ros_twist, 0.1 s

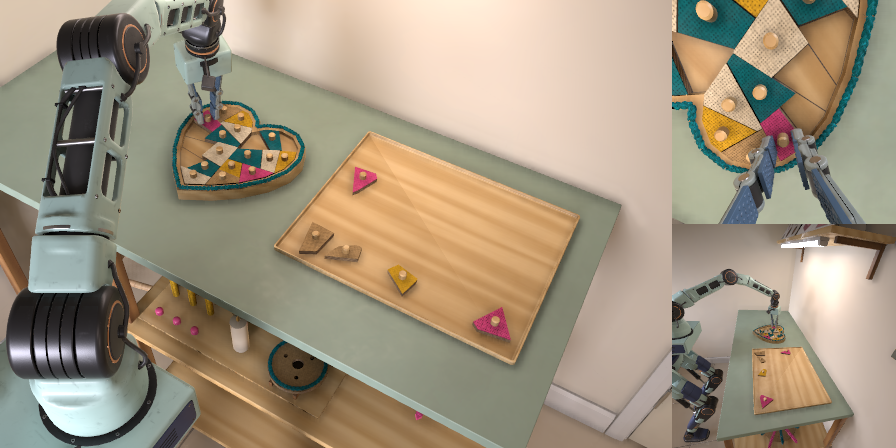R 652 308 53, 9 14 -99, -86 52 0, 22. Base. Camera -189 -450 974, 58 30 -75, 50 -87 4

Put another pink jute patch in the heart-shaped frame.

twist: {linear: {x: 0.000, y: 0.001, z: 0.011}, angular: {x: 0.00, y: 0.00, z: 0.00}}
gripper: {position: 0.028}
cmd_vel: {linear: {x: 0.000, y: 0.000}, angular: {z: 0.00}}
